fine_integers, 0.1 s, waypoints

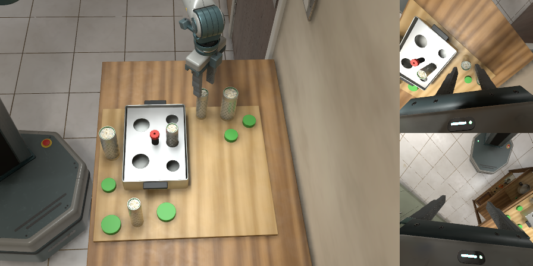R 441 -279 322, 0 0 -100, 0 100 0, 128. L 543 548 171, 1 0 -100, -18 98 0, 54. Base. Camera 1124 -74 1252, -37 39 -85, 68 73 4
44058,-27949,32152,-3,-31393,5,12800,54270,54782,17102,-2754,31201,44,5416,0,0,0

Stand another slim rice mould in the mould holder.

44079,-28017,32133,-4,-31403,-6,12800,54170,54722,14740,-2766,31228,28,5501,10,11,5
